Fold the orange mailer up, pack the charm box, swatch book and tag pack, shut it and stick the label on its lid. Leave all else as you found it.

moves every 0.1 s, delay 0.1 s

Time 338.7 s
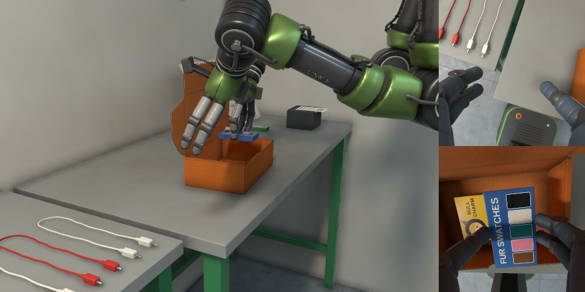C516 R513569523486599506540500592051t500467645i512535647m488535647e611526517 L491549433459590514527497596070t500544645i512457647m488457647e589529417

R501536500
R501551500
R501553500
R502545500
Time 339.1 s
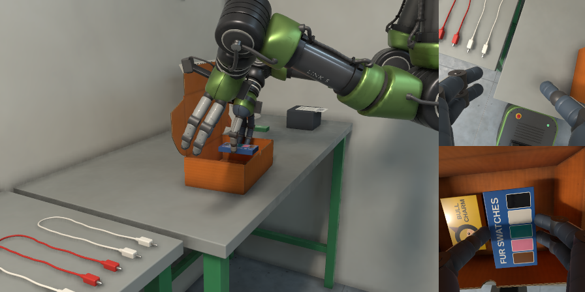C516 R513581523486599506540500592051t500467645i512535647m488535647e612526517 L491549433459590514527497596070t500544645i512457647m488457647e589529417

R502533500
R502519500i500496500m500490499
hold
hold
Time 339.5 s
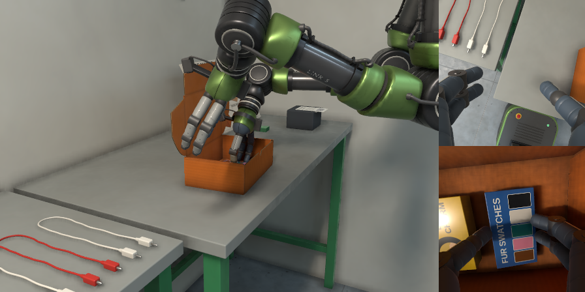C516 R513591523485599506540500592048t500468645i512531646m488535646e612526517 L491549432459590514527497596070t500544645i512457647m488457647e589529417

hold
hold
R500500501500500500500
hold
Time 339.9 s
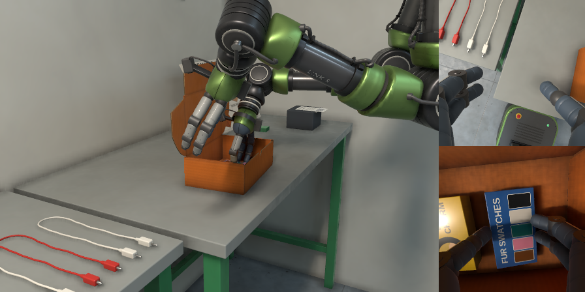C516 R513591523485599507540499592048t500468645i512531645m488535646e612526517 L491549432459590514527497596070t500544645i512457647m488457647e589529417

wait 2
R501499500500500500500
hold
R501500500
hold
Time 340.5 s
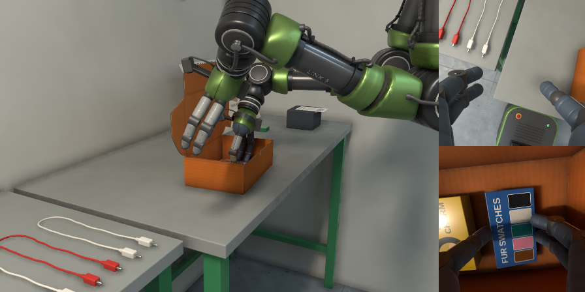C516 R513591523486599508540499592047t500468645i512530646m488535647e612526517 L491549433459590514527497596070t500544645i512457647m488457647e589529417

R501499500
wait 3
Rt500507499m500494499
Rt500503500i500499500m500498500
Rt500499500i500501500m500501500
Rt500498500i500502500m500502500
R501500500t500496500i500504500m500503500
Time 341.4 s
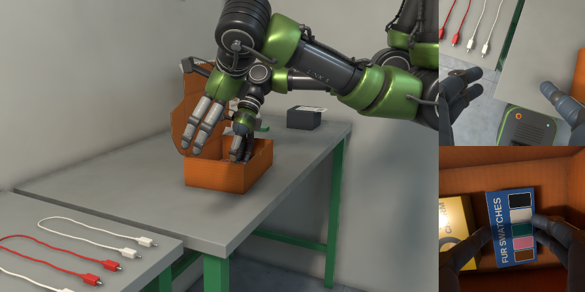C516 R513590523486599508540499592049t500467645i512531647m488536647e612526517 L491549433459590514527497596070t500544645i512457647m488457647e589529417

Rt500496500i500505500m500504500
Rt500494500i500507500m500505500
Rm500501500
hold
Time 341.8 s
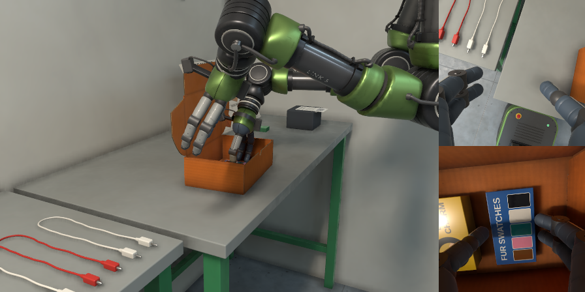C516 R513591523486599508540499592059t500462645i512537647m488540647e612526517 L491549433459590514527497596070t500544645i512457647m488457647e589529417

hold
R501497500
R501480500498500500500
R502458500
R502439500
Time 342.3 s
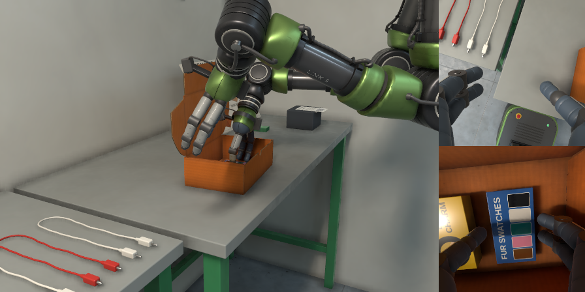C516 R513589523486599507540499592062t500460645i512539647m488540647e612526517 L491549433459590514527497596070t500544645i512457647m488457647e589529417

R505430500
R519432503
R537438507
R554446511500501500500
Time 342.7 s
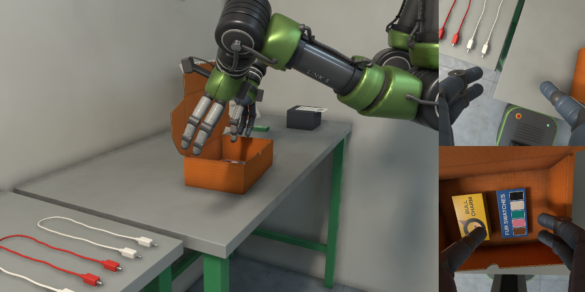C516 R514568523485599506540501592062t500460645i512539647m488540647e613526517 L491549433459590514527497596070t500544645i512457647m488457647e589529417

R564452515
R564459525
R558465537500501499500
R537478553
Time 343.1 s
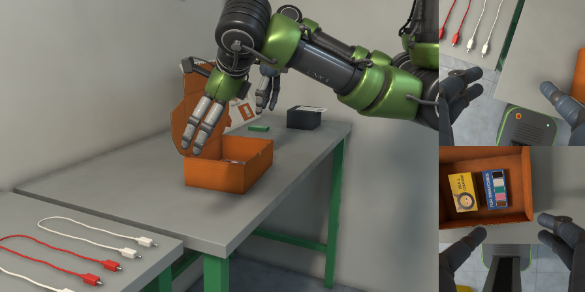C516 R533551528484599506541501591062t500460645i512539647m488540647e624529515 L491549433459590514527497596070t500544645i512457647m488457647e589529417

R514492566500501499500
R493504574500501499500
R481510578
R476513578501501499500
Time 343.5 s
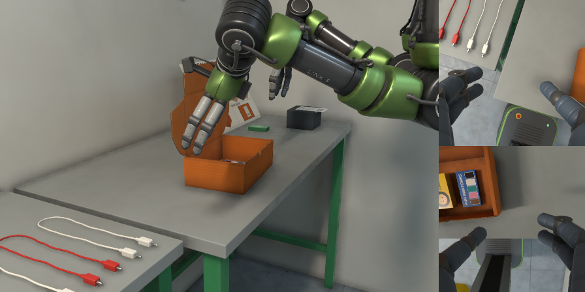C516 R540546548485599506542501591062t500460645i512539647m488540647e622528520 L491549433459590514527497596070t500544645i512457647m488457647e589529417

R475513577501502500500
R475514577
R475514577
R474514577501501500500
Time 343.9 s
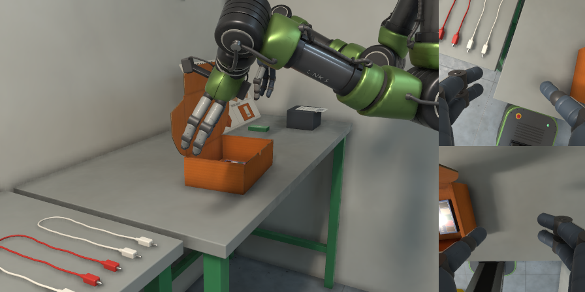C516 R532551574486599506543501590062t500460645i512539647m488540647e610523533 L491549433459590514527497596070t500544645i512457647m488457647e589529417

R475513574
R482509554
R491505529
R497501510
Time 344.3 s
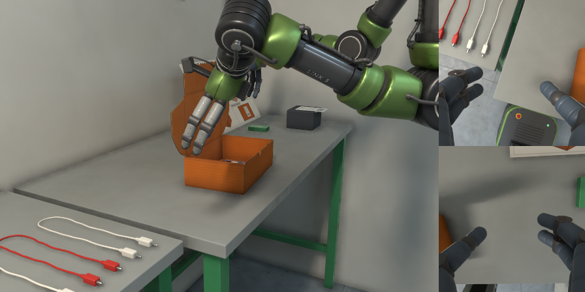C516 R524555598486599506544501590062t500460645i512539647m488540647e599513549 L491549433459590514527497596070t500544645i512457647m488457647e589529417

hold
R501499499
hold
hold
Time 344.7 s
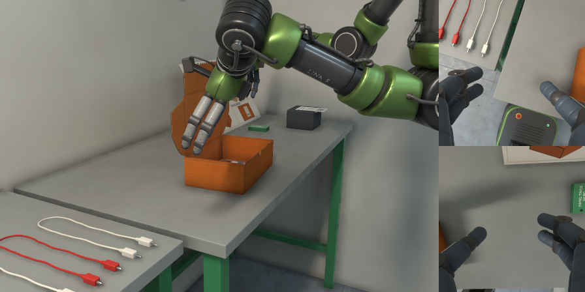C516 R523556601486599506544500590062t500460645i512539647m488540647e598512551 L491549433459590514527497596070t500544645i512457647m488457647e589529417

hold
R500500499
hold
hold
B500497500
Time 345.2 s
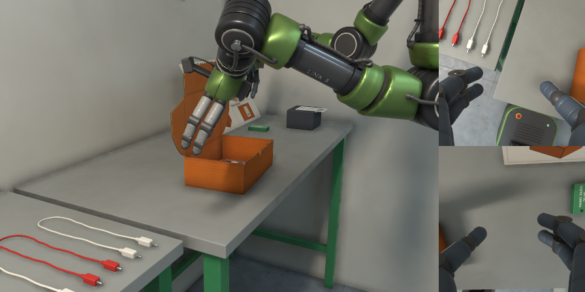C516 R523556601486599507544500590062t500460645i512539647m488540647e598512551 L491549433459590514527497596070t500544645i512457647m488457647e589529417

B501488500
B503475501
B504461501
B504451501
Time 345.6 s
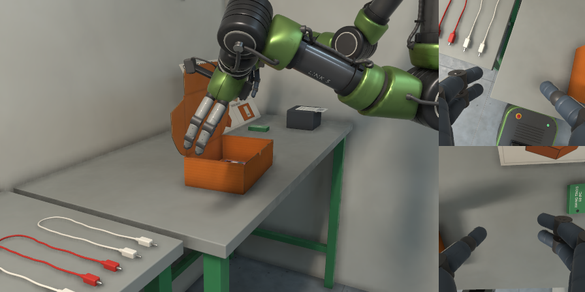C516 R524555604486599507544499590062t500460645i512539647m488540647e599512556 L492550436460590515527496596070t500544645i512457647m488457647e591529422

B505445501
B506443502
B505446502
B504453502
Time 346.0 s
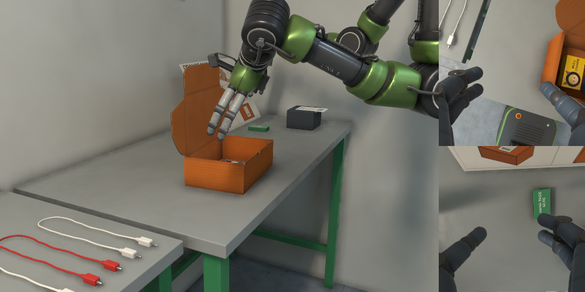C516 R534556627486599506544500590062t500460645i512539647m488540647e609512577 L503549459459590514527497596070t500544645i512457647m488457647e601529443

B504462501
B503474500
B501489500
hold
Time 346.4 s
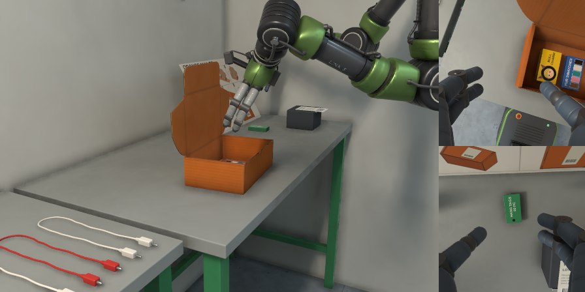C516 R540556643486599506543501590062t500460645i512539647m488540647e615512593 L510549474459590514526497596070t500544645i512457647m488457647e608529459

hold
hold
hold
hold
